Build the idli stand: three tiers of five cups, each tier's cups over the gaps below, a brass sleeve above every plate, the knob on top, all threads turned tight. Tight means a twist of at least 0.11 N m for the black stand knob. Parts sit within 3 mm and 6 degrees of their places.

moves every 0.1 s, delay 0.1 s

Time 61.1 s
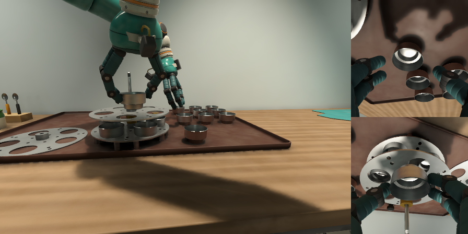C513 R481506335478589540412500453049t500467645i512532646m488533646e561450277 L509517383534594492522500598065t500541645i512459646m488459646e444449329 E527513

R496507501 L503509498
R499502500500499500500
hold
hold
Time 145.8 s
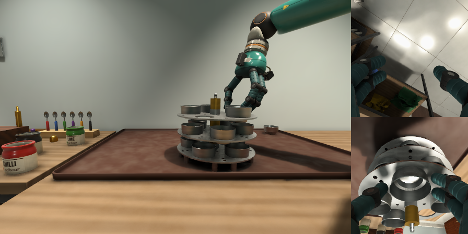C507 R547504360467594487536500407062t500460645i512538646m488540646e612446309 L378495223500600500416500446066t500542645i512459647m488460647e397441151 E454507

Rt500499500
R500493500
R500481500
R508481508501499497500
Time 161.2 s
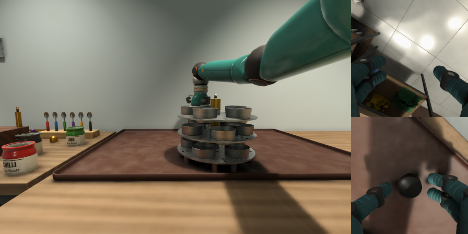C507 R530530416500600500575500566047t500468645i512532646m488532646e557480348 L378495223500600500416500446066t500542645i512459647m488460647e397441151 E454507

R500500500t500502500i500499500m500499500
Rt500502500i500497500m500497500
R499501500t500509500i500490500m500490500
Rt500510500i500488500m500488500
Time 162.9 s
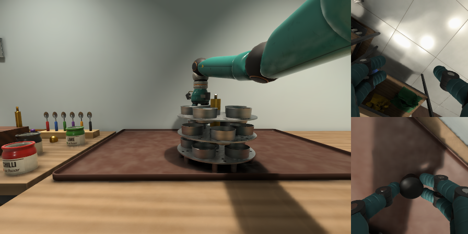C507 R530522415500600500573500568026t500479645i512522647m488522647e561476347 L378495223500600500416500446066t500542645i512459647m488460647e397441151 E454507

R501457467500484500500t500511496m500491497
R501462462499482500500t500512496i500490497m500489497e534476490
R501467460499481500500t500514495i500489496m500488496e533471486
R501471459499480500500t500515494e531469484
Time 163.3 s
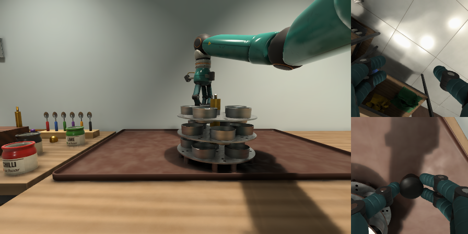C507 R530506402500600501557499582026t500479645i512522647m488522647e572469345 L378495223500600500416500446066t500542645i512459647m488460647e397441151 E454507

R501474459499480501500
R501477459499481501500
R500478460499481501500
R500480460499481500500
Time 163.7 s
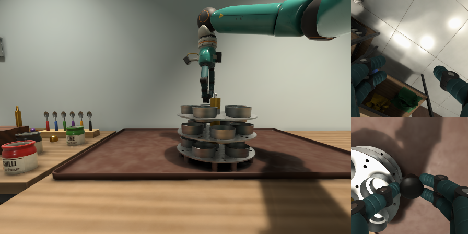C507 R530494384500600501531499595025t500480645i512521646m488522647e585455337 L378494223500600500416500446066t500542645i512459647m488460647e397441151 E454507

R501482460499481500500
R500484460499480501500
R500487460499480501500
R500491462499482500500
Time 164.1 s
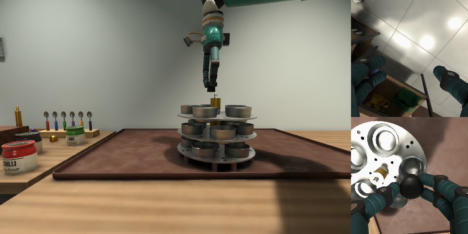C507 R531486367500600501501499600025t500480645i512521646m488522647e592439326 L378494223500600500416500446066t500542645i512459647m488460647e397441151 E454507

R500500472499487500500
R500507484499492501500
R500507494
hold
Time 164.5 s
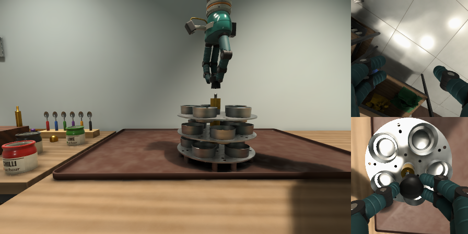C507 R531486354500600500481500598025t500480645i512521646m488522647e596432318 L378494223500600500416500446066t500542645i512459647m488460647e397441151 E454507

hold
hold
hold
R500501499501500499500
R499503499502500498500
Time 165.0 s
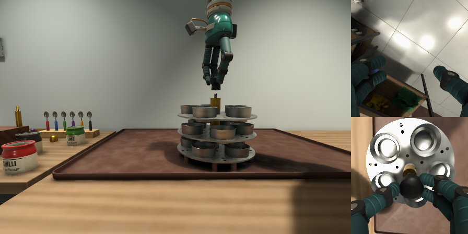C507 R531486354500600500480500598025t500480645i512521646m488522647e596432318 L378494223500600500416500446066t500542645i512459647m488460647e397441151 E454507

R499504499
R500505499
R500505500
R500505500
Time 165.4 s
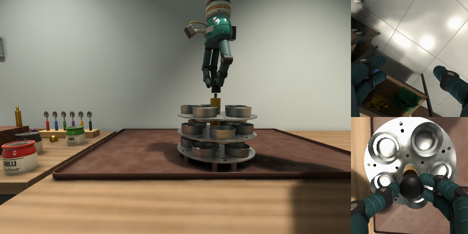C507 R531488353502600501480499598025t500480645i512521646m488522647e596432318 L378494223500600500416500446066t500542645i512459647m488460647e397441151 E454507

R500504500
R500503501
R500502500
R500502500
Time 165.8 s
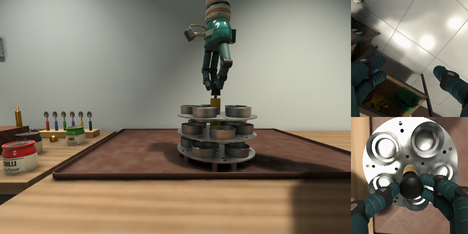C507 R531490353502600501480499598025t500480645i512521646m488522647e596432318 L378494223500600500416500446066t500542645i512459647m488460647e397441151 E454507

R500502501
hold
R500501501
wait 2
R500501501501506500500
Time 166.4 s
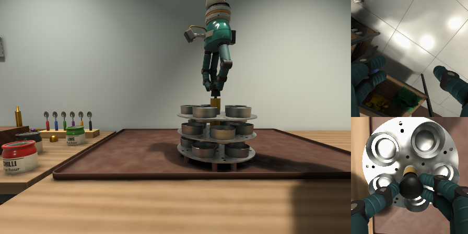C507 R530490353501600501480499598025t500479645i512521646m488522646e596432318 L378494223500600500416500446066t500542645i512459647m488460647e397441151 E454507

R500501501501517500500t500514495
R501501500500528500500
R501501500500538500500
R501501501500543500500
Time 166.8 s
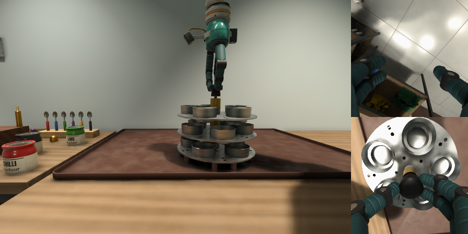C507 R530490353502600502511498599025t500479645i512521646m488522646e595431317 L378495223500600500416500446066t500542645i512459647m488460647e397441151 E454507

R501501500500544501500
R501501500500544501500
R501501500500545500500
R501501500500545500500
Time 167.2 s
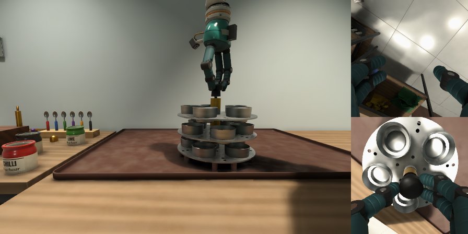C507 R530490354501600502570498571025t500479645i512521646m488521646e594426315 L378494223500600500416500446066t500542645i512459647m488460647e397441151 E454507

R501501499500544500500
R501501499500544500500
R501502499500545501500
R501502499500545501500
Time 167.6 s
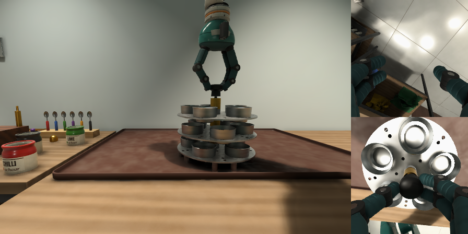C507 R530490354502600502599498512025t500479645i512521646m488521646e590421311 L378494223500600500416500446066t500542645i512459647m488460647e397441151 E454507

R501501499500544500500
R501501499500544500500
R501501499500545501500
R500501499500545501500
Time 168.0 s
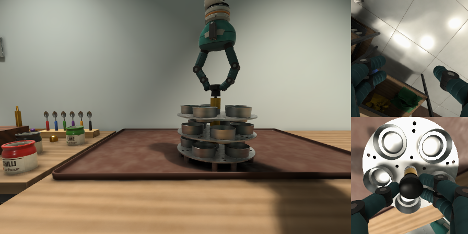C507 R530490354502600503581500441025t500479645i512521646m488521646e583412305 L378494223500600500416500446066t500542645i512459647m488460647e397441151 E454507

R500501499500544501500
R500501499500544501500
R500502499499544501500
R499502499499545501500
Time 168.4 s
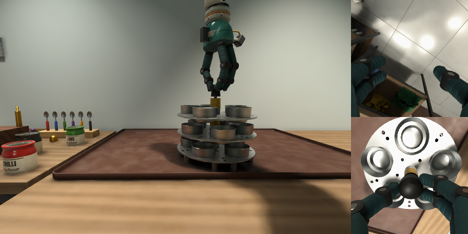C507 R530491354502600502535502406025t500479645i512521646m488521646e580409304 L378494223500600500416500446066t500542645i512459647m488460647e397441151 E454507

R499501499500545501500
R499501499500544501500t500514495i500491497m500490497
R499501499500544501500
R499501500500544501500
